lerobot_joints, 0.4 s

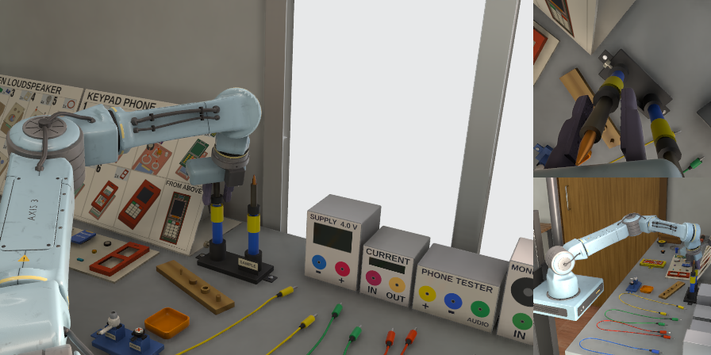R joints -52 73 -88 79 59 108 64, 673 221 146, 20 29 -94, 82 -58 0, 31. Torso joints 498. Camera -170 -381 568, 80 48 -35, 52 -85 2
{"j1.pos": -51.9, "j2.pos": 73.0, "j3.pos": -88.1, "j4.pos": 79.3, "j5.pos": 59.0, "j6.pos": 107.6, "j7.pos": 63.5, "grip.pos": 43, "t1.pos": 498.4}

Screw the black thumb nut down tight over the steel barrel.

{"j1.pos": -39.4, "j2.pos": 66.6, "j3.pos": -67.8, "j4.pos": 59.4, "j5.pos": 37.2, "j6.pos": 116.6, "j7.pos": 20.9, "grip.pos": 43, "t1.pos": 498.7}
